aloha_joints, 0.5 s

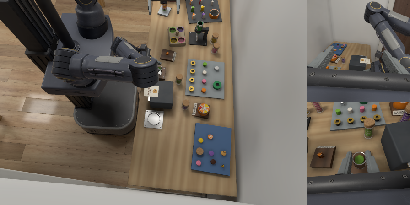R joints 6 72 39 135 40 -95 137, 417 -59 73, 79 -7 -61, -9 -100 0, 29. L joints 12 28 0 109 68 78 41, 437 76 308, 6 -100 -7, -100 -6 -2, 110. Torso joints 534. Base. Camera 447 -652 1033, -4 38 -92, 100 6 -2
[0.203, 0.483, -0.007, 1.911, 1.182, 1.363, 0.714, 1.00, 0.106, 1.250, 0.685, 2.358, 0.690, -1.657, 2.392, 0.26, 0.534, 0.000, 0.000, 0.000]

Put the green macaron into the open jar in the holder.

[0.203, 0.483, -0.007, 1.911, 1.182, 1.363, 0.714, 1.00, 0.112, 1.205, 0.722, 2.367, 0.731, -1.640, 2.368, 0.31, 0.534, 0.000, 0.000, 0.000]
